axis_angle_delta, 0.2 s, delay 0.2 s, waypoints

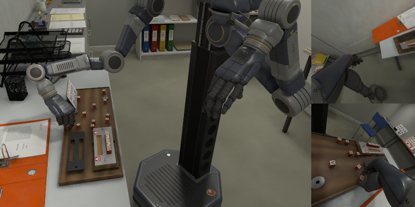R 534 -139 777, 0 0 -100, -37 93 0, 2, tips 15 34 124, 16 59 125, 6 44 72, -10 40 64, -21 39 58. L 322 430 1111, 0 0 -100, -100 0 0, 96, tips 15 12 123, 21 -106 124, 4 -106 125, -13 -107 122, -28 -104 102. Base. Camera 810 773 1461, -53 -66 -54, -79 61 4

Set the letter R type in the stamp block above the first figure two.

right position: 0.0 0.0 1.5; gripper: 0.0; thumb: 0.1 0.8 -0.2; index: 0.1 -0.7 -0.2; middle: 0.0 0.0 -0.3; ring: 0.0 0.0 -0.3; little: 0.0 0.0 -0.2
left position: 0.1 0.0 0.1; rotation: 0.67 -0.74 0.00 0.1
base: 0.0 0.0 0.0
